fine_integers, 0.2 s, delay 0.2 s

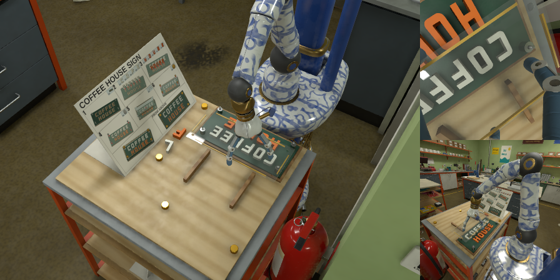R 419 75 80, 1 29 -96, 88 46 14, 142, tips 0 -94 138, 54 31 151, -78 56 136. Base. Camera 1220 398 1209, -53 -33 -79, -54 84 1
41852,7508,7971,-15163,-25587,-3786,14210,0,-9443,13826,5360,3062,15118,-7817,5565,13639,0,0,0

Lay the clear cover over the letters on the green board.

36525,7287,7761,-15326,-25437,-3620,13705,0,-6377,14818,5293,3030,15129,-4940,1901,14851,1,17,0
